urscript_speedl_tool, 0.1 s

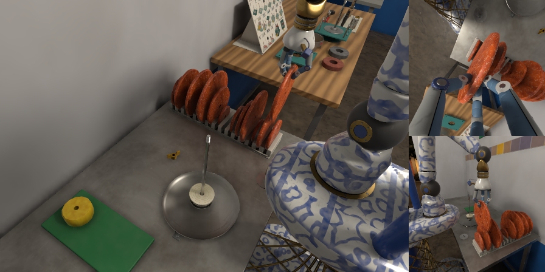R 297 437 731, 1 100 0, -84 1 55, 4, tips 0 -17 146, 4 4 146, -6 5 143. Base. Camera 767, 5 71 70, 100 -7 0

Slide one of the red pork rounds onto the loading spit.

speedl(in_tool([0.006, -0.001, 0.098, 0.00, 0.00, 0.00]), a=5)
rq_move(226)
set_thumb([0.000, 0.000, 0.000])
set_index([0.000, 0.000, 0.000])
set_middle([0.000, 0.000, 0.000])
set_base([0.000, 0.000, 0.00])
